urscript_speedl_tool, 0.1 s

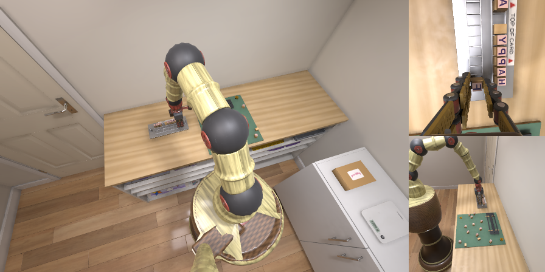R -161 957 623, -2 100 9, -28 -9 95, 21. Base. Camera 1015, 0 88 48, 100 0 0

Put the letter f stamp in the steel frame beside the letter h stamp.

speedl(in_tool([0.000, -0.003, 0.023, 0.00, 0.00, 0.00]), a=5)
rq_move(223)
set_base([0.000, 0.000, 0.00])
